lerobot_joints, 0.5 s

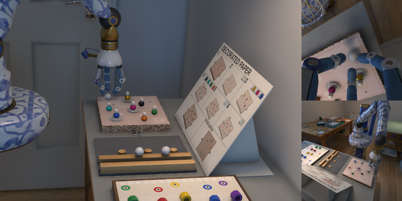R joints -63 43 -35 103 33 45 -21, 434 283 848, 0 0 -100, 84 54 0, 27, tips 0 -21 146, 19 11 145, -18 11 146. Torso joints 522. Base. Camera 254 -1365 1474, 18 91 -37, 98 -18 5
{"j1.pos": -62.9, "j2.pos": 43.0, "j3.pos": -34.5, "j4.pos": 102.8, "j5.pos": 33.3, "j6.pos": 44.8, "j7.pos": -21.3, "grip.pos": 19, "thumb_x.pos": 0.0, "thumb_y.pos": -20.9, "thumb_z.pos": 145.8, "index_x.pos": 18.5, "index_y.pos": 11.0, "index_z.pos": 145.3, "middle_x.pos": -18.4, "middle_y.pos": 11.1, "middle_z.pos": 146.1, "t1.pos": 521.9, "forward.pos": 0.0, "left.pos": 0.0, "turn_left.pos": 0.0}

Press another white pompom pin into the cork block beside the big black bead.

{"j1.pos": -55.2, "j2.pos": 35.8, "j3.pos": -36.5, "j4.pos": 112.4, "j5.pos": 31.5, "j6.pos": 42.0, "j7.pos": -32.9, "grip.pos": 22, "thumb_x.pos": 0.0, "thumb_y.pos": -23.8, "thumb_z.pos": 146.3, "index_x.pos": 19.8, "index_y.pos": 11.5, "index_z.pos": 145.8, "middle_x.pos": -20.3, "middle_y.pos": 11.9, "middle_z.pos": 146.1, "t1.pos": 521.7, "forward.pos": 0.1, "left.pos": 0.0, "turn_left.pos": 0.0}
